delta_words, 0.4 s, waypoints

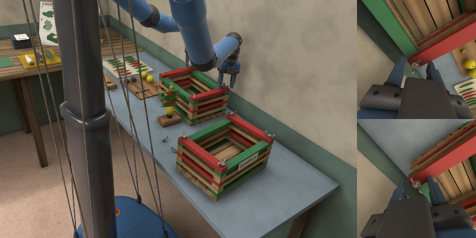R 275 677 1356, 0 100 0, -99 0 -15, 50. L 122 675 1578, 0 100 0, -99 0 16, 50. Base. Camera 843, 4 55 84, 100 -7 0

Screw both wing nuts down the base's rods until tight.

R near 1 ccw 18 L near 1 ccw 18 B500500500
